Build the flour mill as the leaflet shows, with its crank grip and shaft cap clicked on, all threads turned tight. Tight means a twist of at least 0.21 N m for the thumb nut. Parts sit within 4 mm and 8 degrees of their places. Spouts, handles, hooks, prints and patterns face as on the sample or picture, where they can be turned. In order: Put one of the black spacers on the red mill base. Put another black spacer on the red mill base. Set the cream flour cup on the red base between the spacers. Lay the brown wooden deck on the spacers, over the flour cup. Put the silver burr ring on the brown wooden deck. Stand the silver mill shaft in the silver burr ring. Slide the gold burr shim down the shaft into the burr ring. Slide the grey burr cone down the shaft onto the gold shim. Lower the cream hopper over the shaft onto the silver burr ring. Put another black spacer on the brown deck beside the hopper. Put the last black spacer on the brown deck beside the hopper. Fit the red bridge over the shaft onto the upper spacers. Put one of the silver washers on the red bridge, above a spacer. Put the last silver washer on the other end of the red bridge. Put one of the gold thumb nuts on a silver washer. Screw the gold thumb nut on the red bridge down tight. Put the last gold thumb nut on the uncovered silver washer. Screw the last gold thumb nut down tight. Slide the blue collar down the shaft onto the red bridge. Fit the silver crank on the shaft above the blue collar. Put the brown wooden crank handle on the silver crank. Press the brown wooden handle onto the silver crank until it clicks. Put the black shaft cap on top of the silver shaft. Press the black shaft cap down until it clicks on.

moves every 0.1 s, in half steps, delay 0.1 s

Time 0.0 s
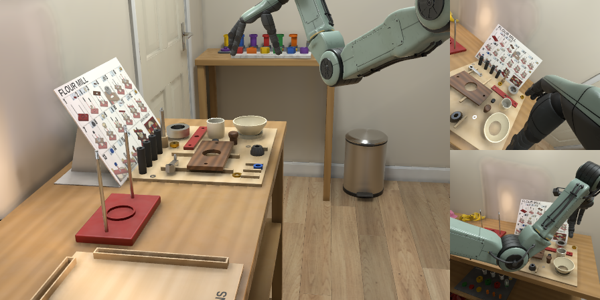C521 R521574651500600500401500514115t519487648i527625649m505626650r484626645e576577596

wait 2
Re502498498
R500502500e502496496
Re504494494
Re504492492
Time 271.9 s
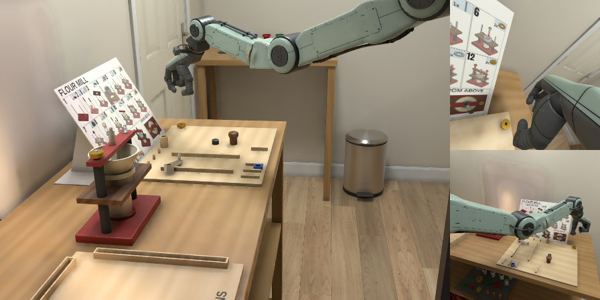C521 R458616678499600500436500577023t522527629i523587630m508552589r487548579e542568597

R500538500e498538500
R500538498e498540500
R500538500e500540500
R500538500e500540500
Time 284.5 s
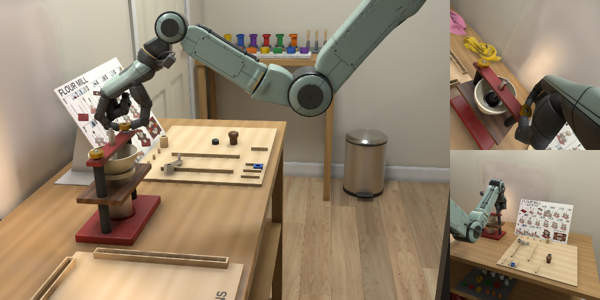C521 R439598538499600500400499491011t522535629i524576631m508554576r487552568e546578539

R502502500500538500500
R500502502500538500500
R502500502500538500500
R502500500500538500500
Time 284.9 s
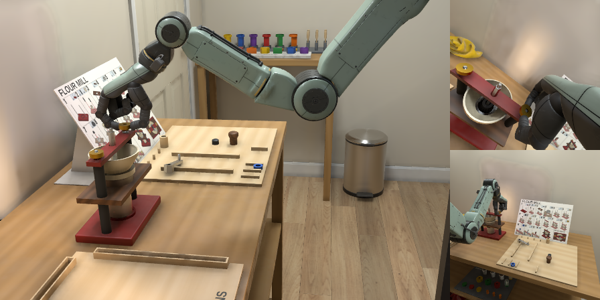C521 R439598538498600499402498520011t522535629i524576631m508554576r487552568e547579535

R500502500502538500500
R502502500502538500500
R502500500500538500500
R500502500500538500500
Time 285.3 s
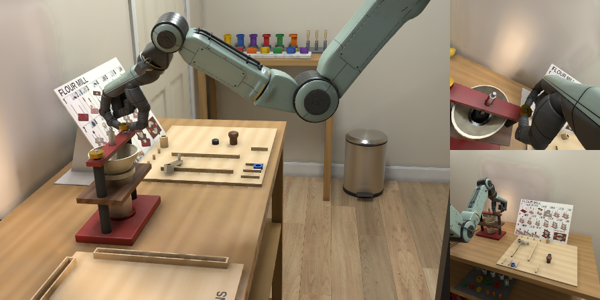C521 R439598538498600500412498548011t522535629i524576631m508554576r487552568e547579531

R502502502500534500500
R500500502500520500500
hold
hold
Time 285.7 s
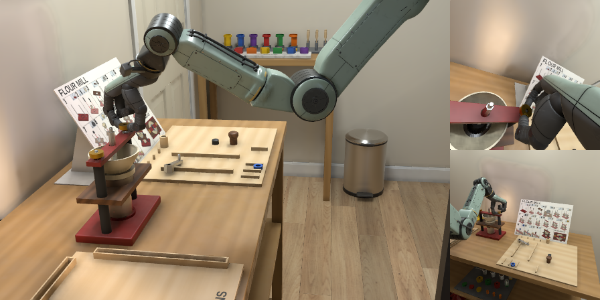C521 R439598538498600500423498564011t522535629i524576631m508554576r487552568e545577528

R502498498500500498500t501507497i501492496
R504496496t500502499i500497499
R504494496t500499500i500499500
R506492494500496500500i501500500
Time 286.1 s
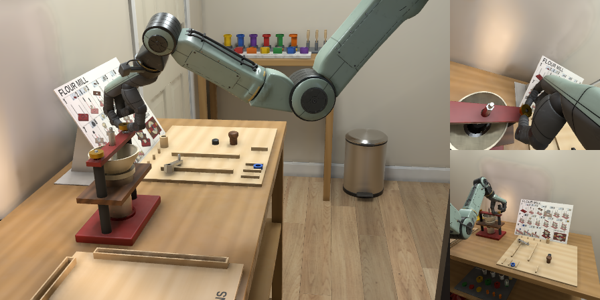C521 R440598538499600500424499565012t522535629i523577631m508554576r487552568e544577527

R508490494500486500500t500499500
R510490493500474500500t500498500i500499499
R508490494500468500500t500496500i500499498
R508490496500466500500t500493501i499502497m500499504r500498503
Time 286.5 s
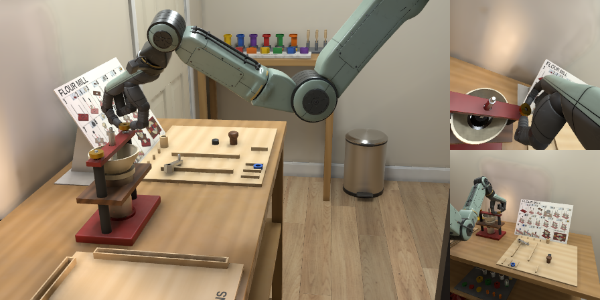C521 R441596537500600501416499554017t522533629i523583633m508554576r487552568e545578528

R510490495500466500500t500491500i499505496m500498508r500497507
R510490495498466502500t499490504i499508498m500498509r500497508
R508492498498466502500t495490510i497511507m500500507r500499507
R508494500500466500500t496490514i497513514m500500505r500500505
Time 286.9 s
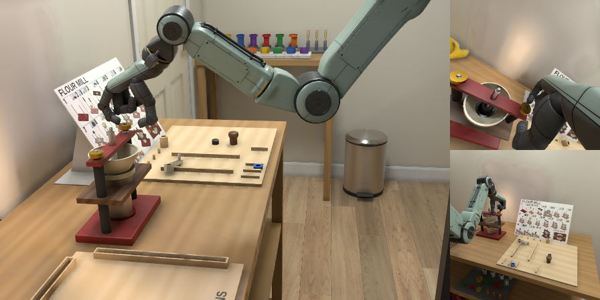C521 R443595536499600500405499531031t521522632i522591631m508552585r487549575e548579531

R506494502500466498500t499492514i498509517m500500504r500500503
R506494504500468498500t502493509i500504511
R504496506500468500500t503497504i501501505
R502498506498468500500r500500501
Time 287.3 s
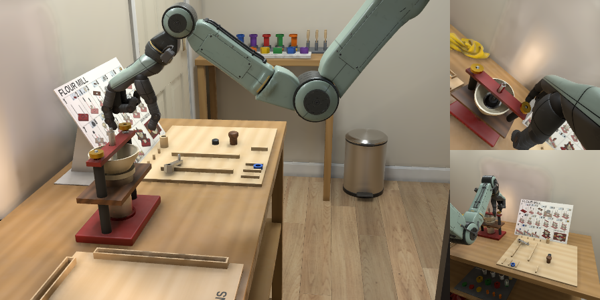C521 R444593536500600501400500506049t520510648i519604649m508552589r487549579e548580535

R500500506498468500500t500498500
R500500506500470500500t499498500
R500500504500482500500
hold
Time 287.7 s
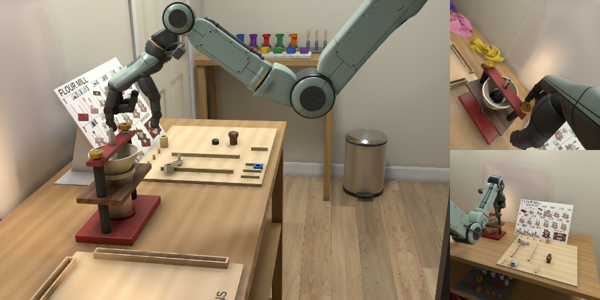C521 R444593538500600501401500483050t520509648i520604650m508552589r487549580e547579539

R500498500
hold
hold
hold
hold
